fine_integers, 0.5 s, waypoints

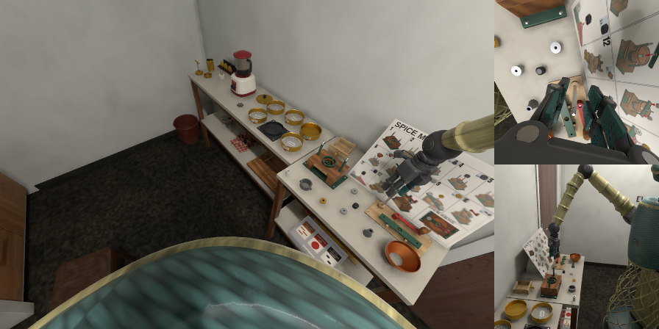R 715 -301 122, 0 0 -100, 52 -85 0, 36. Camera 119 33 731, 58 28 -77, 44 -90 0
71456,-30090,12231,-30203,-8566,-61,3558

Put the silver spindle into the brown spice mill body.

71459,-30058,12157,-30231,-8462,-47,0
